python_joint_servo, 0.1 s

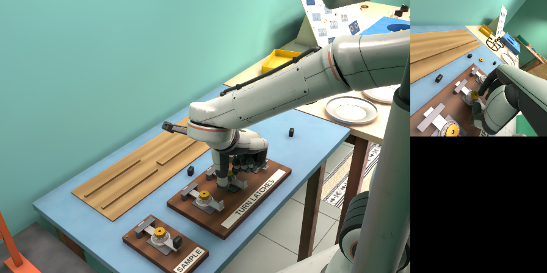R joints -38 -11 136 -63 76 93, 416 103 43, 0 0 -100, 57 -82 0, 9, tips 25 45 155, 25 90 157, 9 61 105, -14 57 94, -30 55 84. Torso joints 359. Base. Camera -288 490 736, 75 -34 -57, -44 -90 -4
arm.servo_j([-0.655, -0.194, 2.368, -1.105, 1.333, 1.627])
arm.gripper.move(0.009)
arm.move_thumb(0.025, 0.045, 0.155)
arm.move_index(0.025, 0.090, 0.157)
arm.move_middle(0.009, 0.061, 0.105)
arm.move_ring(-0.014, 0.057, 0.094)
arm.move_little(-0.030, 0.055, 0.084)
torso.move(0.359)
base.move(0.000, 0.000, 0.000)

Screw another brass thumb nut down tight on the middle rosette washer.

arm.servo_j([-0.613, -0.204, 2.377, -1.103, 1.305, 1.604])
arm.gripper.move(0.008)
arm.move_thumb(0.025, 0.046, 0.155)
arm.move_index(0.025, 0.088, 0.156)
arm.move_middle(0.009, 0.062, 0.104)
